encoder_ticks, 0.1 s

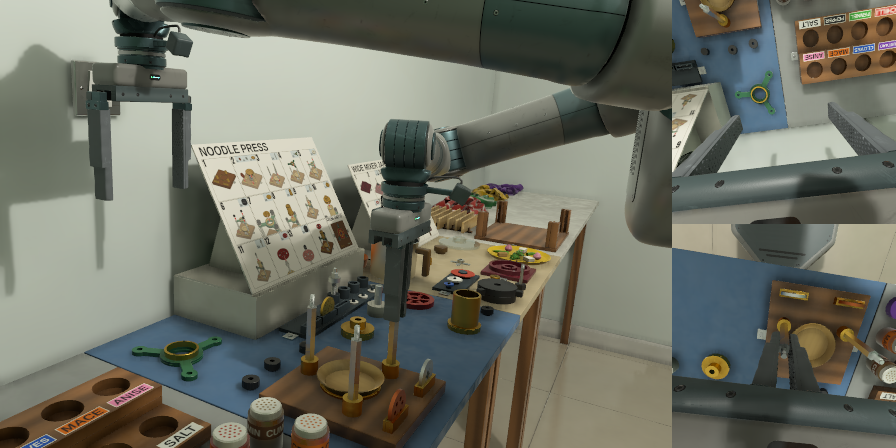R joints 68 13 -86 117 70 -99 105, 427 34 130, 0 0 -100, 4 100 0, 13. L joints 97 28 -92 66 -85 93 -144, 753 227 312, 0 0 -100, 4 100 0, 128. Torso joints 791. Base. Camera 151 808 449, 44 -87 -22, -89 -46 5
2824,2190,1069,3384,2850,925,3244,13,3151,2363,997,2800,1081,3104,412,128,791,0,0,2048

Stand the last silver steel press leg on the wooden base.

2817,2192,1054,3376,2836,940,3238,0,3152,2362,997,2798,1081,3105,411,128,790,0,0,2048
